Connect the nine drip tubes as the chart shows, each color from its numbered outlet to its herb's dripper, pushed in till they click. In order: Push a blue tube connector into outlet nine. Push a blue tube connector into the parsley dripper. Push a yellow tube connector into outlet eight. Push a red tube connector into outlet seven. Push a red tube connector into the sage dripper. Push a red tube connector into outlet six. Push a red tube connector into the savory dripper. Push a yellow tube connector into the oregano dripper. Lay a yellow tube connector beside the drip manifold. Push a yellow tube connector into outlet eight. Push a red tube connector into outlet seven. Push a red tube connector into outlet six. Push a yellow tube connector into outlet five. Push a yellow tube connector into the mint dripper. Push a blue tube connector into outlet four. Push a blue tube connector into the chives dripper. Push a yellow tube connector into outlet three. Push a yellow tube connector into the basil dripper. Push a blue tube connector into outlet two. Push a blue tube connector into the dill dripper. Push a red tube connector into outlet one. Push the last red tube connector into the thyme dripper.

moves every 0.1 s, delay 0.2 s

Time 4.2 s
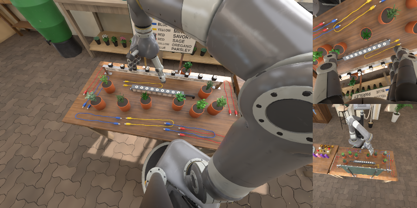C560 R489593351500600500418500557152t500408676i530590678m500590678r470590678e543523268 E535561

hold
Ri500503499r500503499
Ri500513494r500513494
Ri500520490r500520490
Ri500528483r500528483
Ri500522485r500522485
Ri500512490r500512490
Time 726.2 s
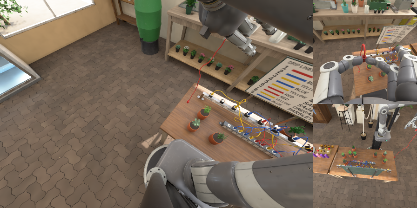C560 R560539344566558548562495422006t500483659i530595676m500512661r470595676e586526248 E535561

R527495500501507499500t500514491i500498500m500481488r500499501
R529497500500508500500t500511493i500496501m500486492r500496502
R532497500500509500500t500509495i500498501m500488494r500497501
R534498497500510499500r500499500e496498490
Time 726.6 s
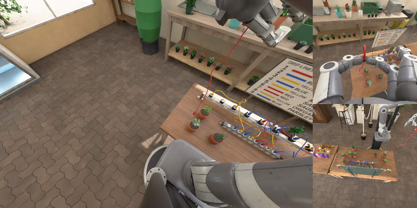C560 R570534344571556543555495417006t500483659i530594677m500512661r470595676e586526246 E535561

R536499494501511499500i500502500r500502499e496498489
R537499491501511499500t500510494i500502499m500487493
R540500490500512499500t500509494i500501499m500488493
R541502486500513500500
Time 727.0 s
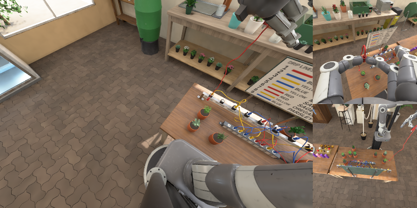C560 R587533342577555531540495409006t500483659i530593677m500512661r470593677e586525242 E535561

R540502483500514500500e492497487
R539503479500514499500e492497486
R536505477500513499500i500501500m500486492
R534507474500513500500t500511493m500484490r500501499
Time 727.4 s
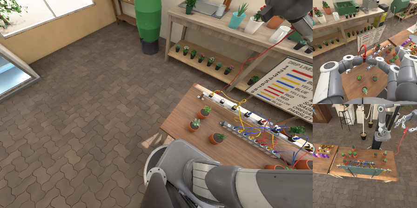C560 R603534336582555517524495403006t500483658i530594677m500512662r470593677e584524238 E535561

R532508470500513500500t500512492m500482488
R528509466500512500500t500513491m500480487
R525512464500511500500t500515490m500477485e505504479
R522514460499510500500t500516489m500475483e506505476
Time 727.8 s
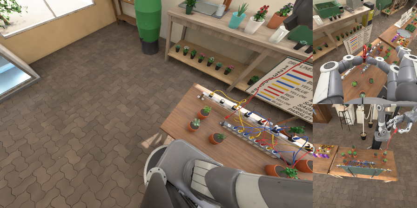C561 R618537324584555501504495400006t500483658i530595676m500512661r470594676e584524231 E535561

R520515458499510500500e504506472
R518516455500510500500e502507470
R516517454500509501500e501508468
R515517455499508501500e500509468
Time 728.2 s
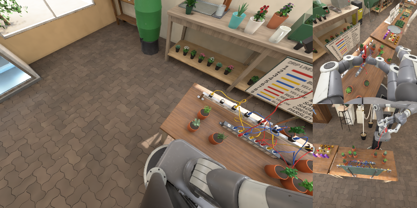C560 R629543304583554487487495401006t500483659i530595676m500512661r470594676e587528216 E535561

R513518456499508501500e500511469
R511520459499507501500e500512469
R510520461499505501500
R509521464500505500500
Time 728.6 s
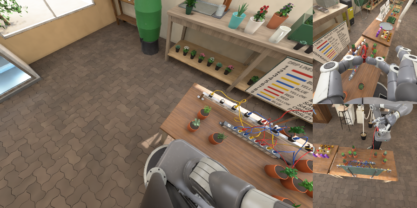C560 R635550286581555479478495403006t500483659i530595676m500512661r470594676e588532205 E535561

R508522466500504500500
R506522470499503501500
R506521473499503501500e505517478
R505520476500503501500e510518482
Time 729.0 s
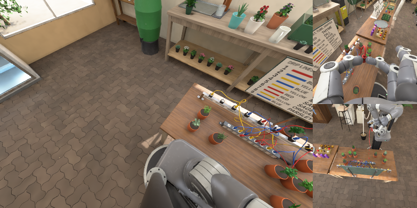C560 R639561268579555473471495404006t500483659i530595676m500512661r470594676e589541188 E535561

R505519480e510518484
R504518483500502500500e508516487
R502515486500502500500t500515490i500499500m500477485r500500501e507514490
R501509492t500512492i500497501m500482489r500497501e504508495
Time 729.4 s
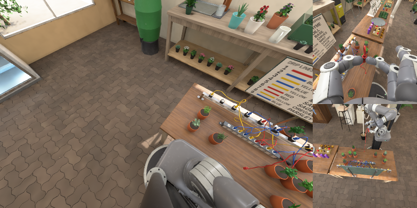C560 R641569259578556471469495405006t500483659i530595676m500512661r470594676e592547182 E535561

Rt500509494m500486492
Rt500508495i500499500m500488493r500498501
Ri500501500r500501500
Rr500502500
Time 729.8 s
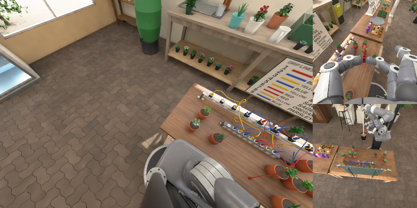C560 R642573255577556470467495406006t500483659i530593677m500512662r470592677e594552179 E535561

hold
hold
hold
R501505496500501500500
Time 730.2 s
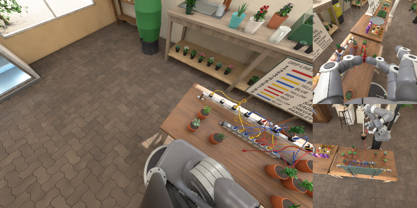C560 R642573255577556470467495406006t500483659i530594677m500512662r470594677e594551179 E535561

R502511494e504508495
R501512494e506509495
R501511497
R500509499
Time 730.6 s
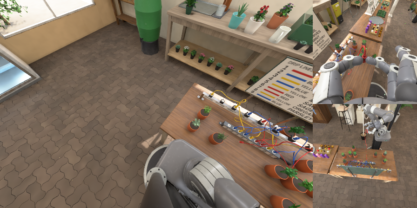C560 R643575254577556469466495406006t500483659i530594677m500512662r470594677e595553178 E535561

R500507499
R500505499
R500503499
hold
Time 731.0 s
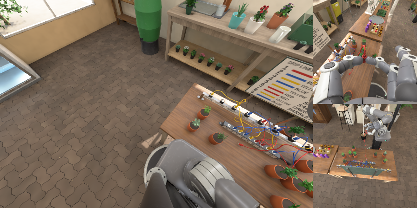C560 R643579253577556469466495406006t500483659i530594677m500512662r470594677e596555176 E535561

hold
R500500500
hold
hold
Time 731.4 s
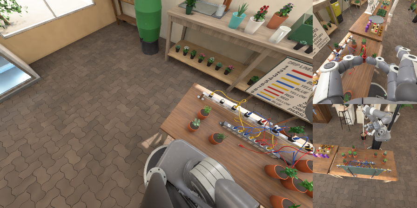C560 R643580252577556469466495406006t500483659i530594677m500512662r470594677e596555176 E535561

hold
hold
hold
hold
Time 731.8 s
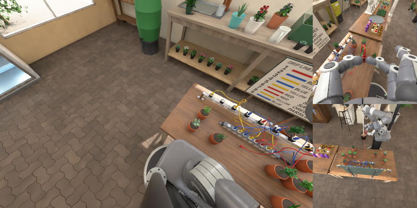C560 R643580252577556469466495406006t500483659i530594677m500512662r470594677e596555176 E535561

hold
hold
hold
hold
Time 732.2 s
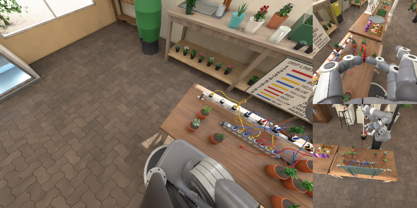C560 R643580252577556469466495406006t500483659i530594677m500512662r470594677e596555176 E535561

hold
hold
hold
hold
